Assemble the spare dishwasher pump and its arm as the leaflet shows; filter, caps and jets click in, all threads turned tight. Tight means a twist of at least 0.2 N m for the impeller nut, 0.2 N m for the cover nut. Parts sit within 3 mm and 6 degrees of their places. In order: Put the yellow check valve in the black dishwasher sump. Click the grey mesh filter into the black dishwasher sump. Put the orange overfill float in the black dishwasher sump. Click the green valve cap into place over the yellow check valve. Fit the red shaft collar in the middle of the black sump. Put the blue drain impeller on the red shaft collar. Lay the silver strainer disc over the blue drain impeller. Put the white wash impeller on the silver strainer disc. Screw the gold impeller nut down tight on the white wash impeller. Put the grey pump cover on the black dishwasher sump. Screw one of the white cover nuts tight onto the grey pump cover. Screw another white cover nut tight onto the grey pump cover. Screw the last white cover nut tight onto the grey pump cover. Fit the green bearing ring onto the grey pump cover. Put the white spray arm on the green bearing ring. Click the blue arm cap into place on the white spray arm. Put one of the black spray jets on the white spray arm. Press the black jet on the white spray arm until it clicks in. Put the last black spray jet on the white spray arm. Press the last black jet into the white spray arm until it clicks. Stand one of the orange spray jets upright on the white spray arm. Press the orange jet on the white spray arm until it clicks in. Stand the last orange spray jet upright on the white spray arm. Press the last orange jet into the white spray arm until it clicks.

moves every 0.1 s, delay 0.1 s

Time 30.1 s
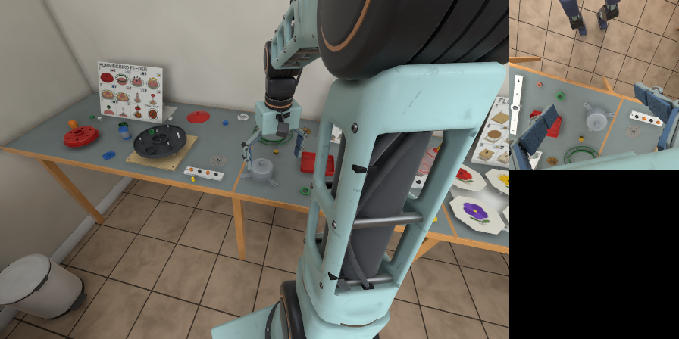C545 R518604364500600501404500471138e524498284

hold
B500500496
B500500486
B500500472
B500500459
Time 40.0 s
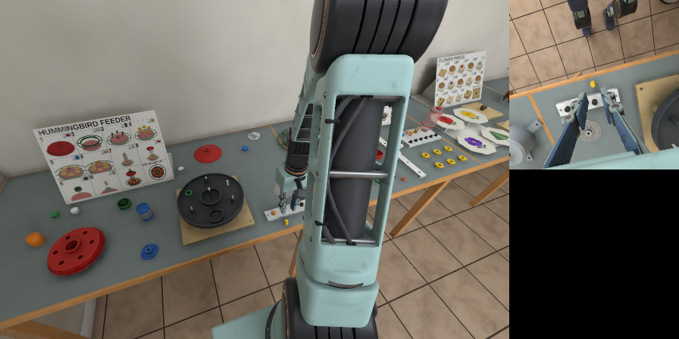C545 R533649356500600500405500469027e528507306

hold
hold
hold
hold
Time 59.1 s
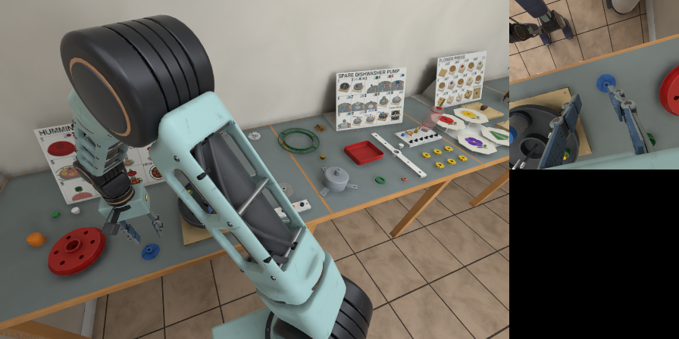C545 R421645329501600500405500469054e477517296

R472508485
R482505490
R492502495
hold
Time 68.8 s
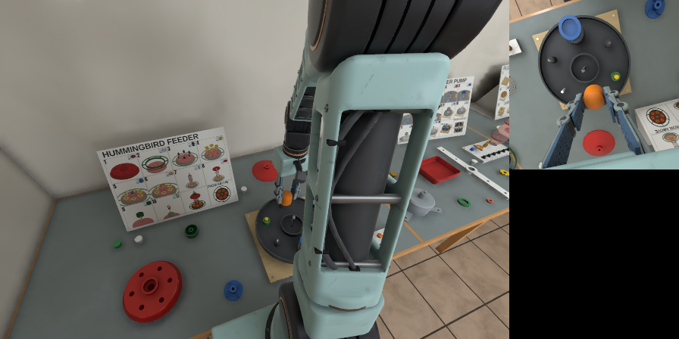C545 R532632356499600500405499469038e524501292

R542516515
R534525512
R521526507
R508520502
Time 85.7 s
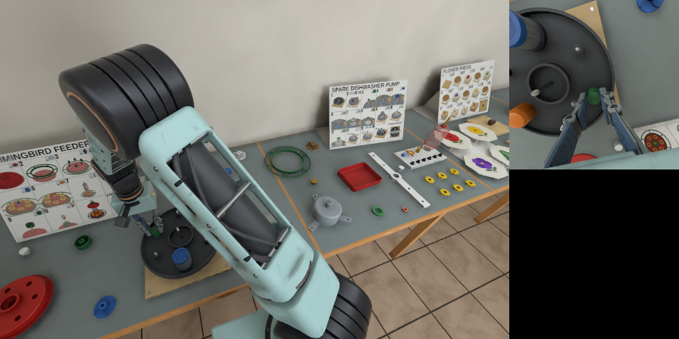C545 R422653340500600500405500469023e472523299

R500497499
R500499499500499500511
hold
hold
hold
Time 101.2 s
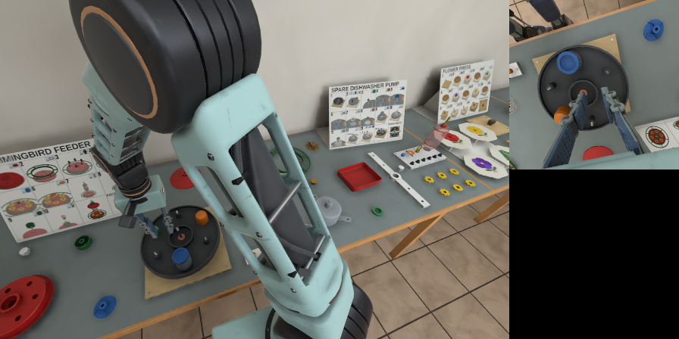C545 R435636328500600500405500469031e489508289

R464513465500500500503
R464514465500500500503
R465514466
R464514465
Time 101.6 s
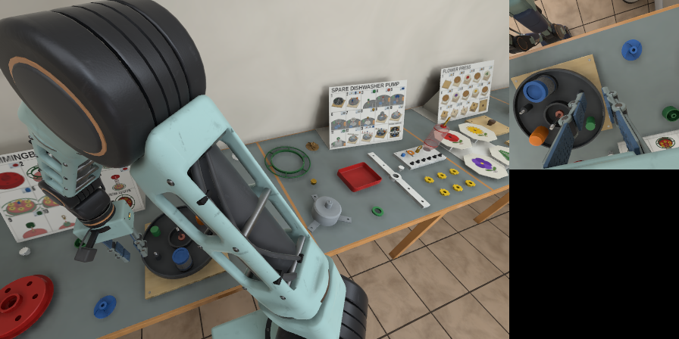C545 R418641313501600500405501469034e479512286

R464516466
R465518466
R469522469
R473527474
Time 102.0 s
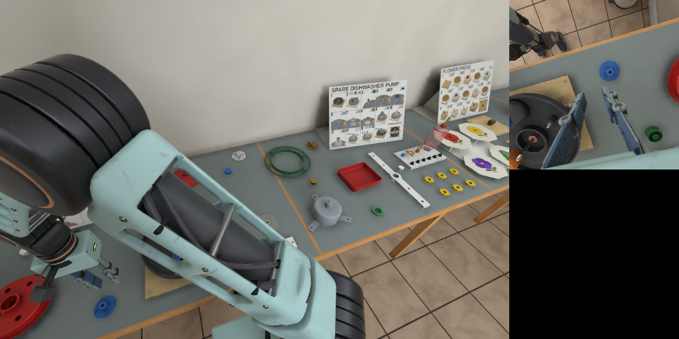C545 R403648298501600500405501469034e467520281

R480528481
R489523490
R496514497
R500506499
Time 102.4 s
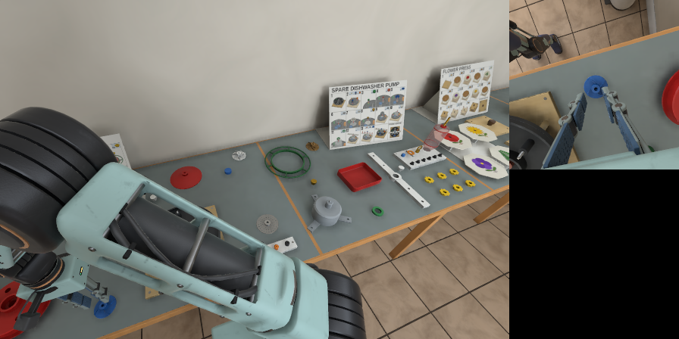C545 R395659291501600500405501469034e458529278

hold
hold
hold
R498506500
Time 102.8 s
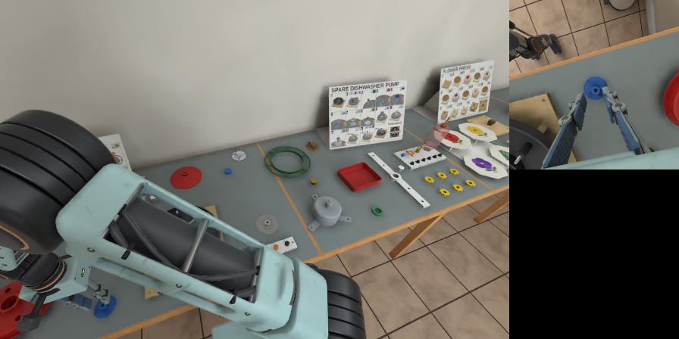C545 R395660291500600500405500469034e457529278

R497512500
R498516500
R499516500
R500514500
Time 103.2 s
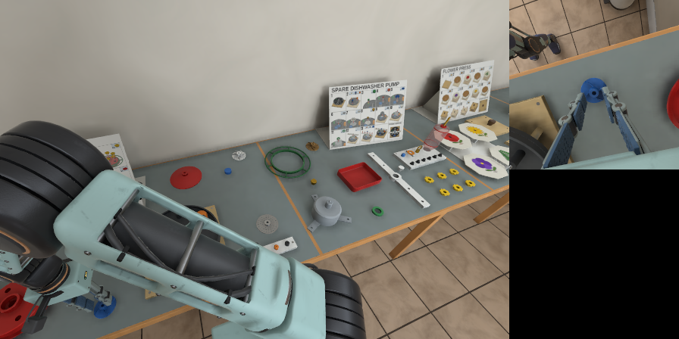C545 R394665291500600500405500469034e455532278

R500511500
R500506500
hold
hold
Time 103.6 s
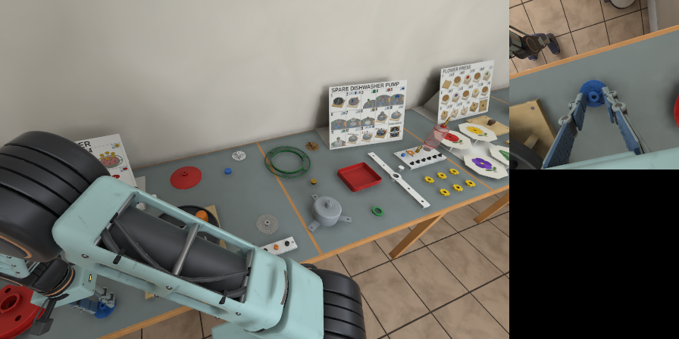C545 R394669291500600500405500469034e453535279

R500500500501499500466
hold
R500500500500500500500
R500500500
hold
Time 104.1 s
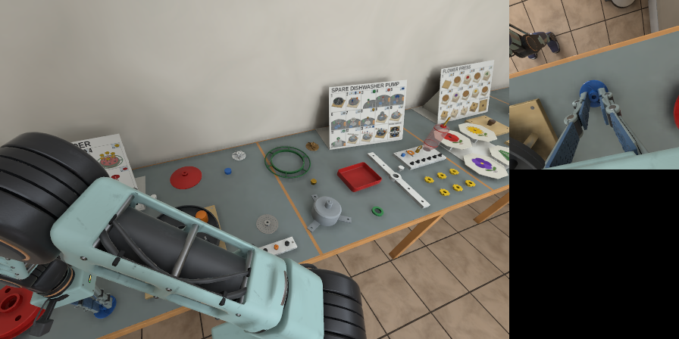C545 R394669291500600500405500469019e453535278

hold
R500495500
R500487501
R503477503
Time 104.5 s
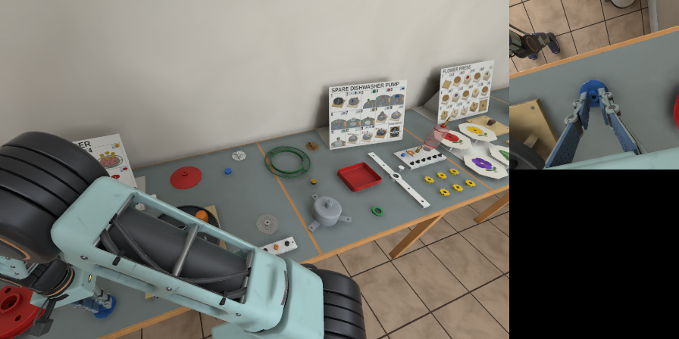C545 R394668291500600500405500469019e453535278

R508467508
R515462514
R522462521
R528466526
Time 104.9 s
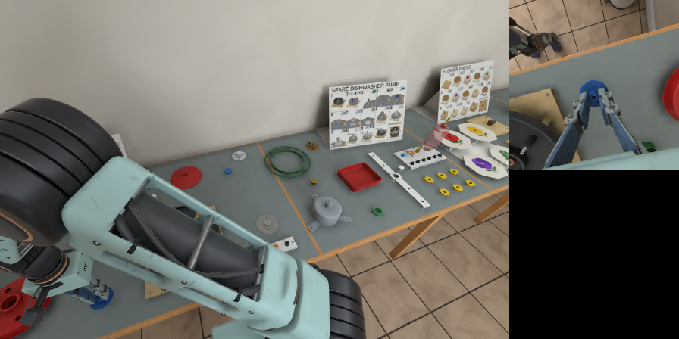C545 R398655294499600500405499469019e461526279

R531472530
R532477532
R534481533
R536483534
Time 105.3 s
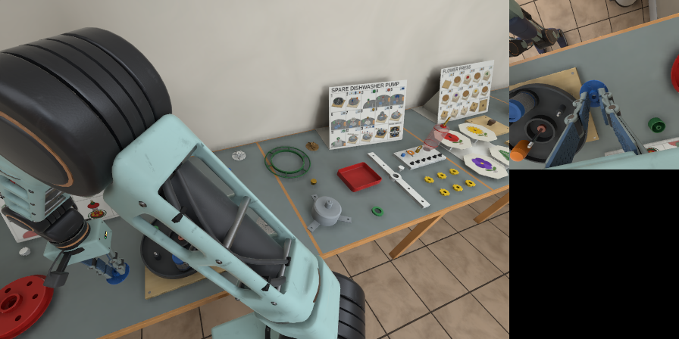C545 R411642307499600500405499469019e474515283

R536485534
R535486534
R535487535
R534490533
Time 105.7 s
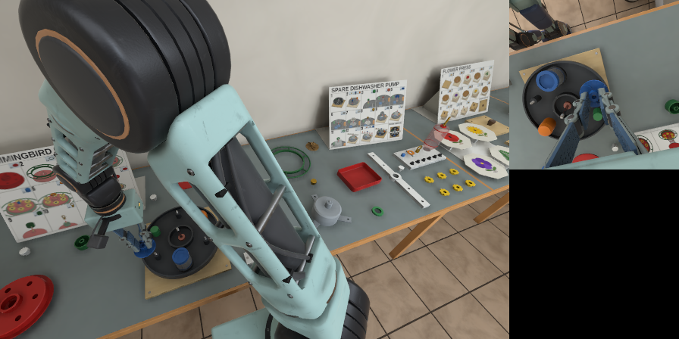C545 R427635321499600500405500469019e485509287

R533494531
R527501525
R516508516500500500500
R506510507
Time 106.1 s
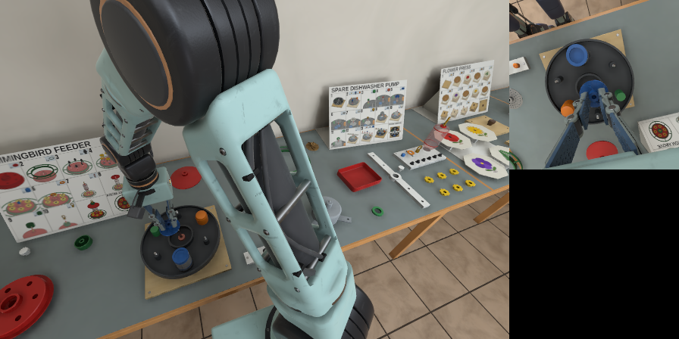C545 R441633334500600500405500469019e492507290

R502506502
hold
hold
hold
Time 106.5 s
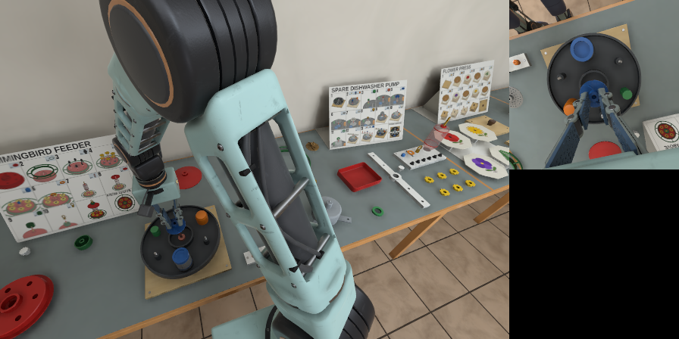C545 R443636336500600500405500469019e492508292

R500504500
R500508500
R500508500
R499506500
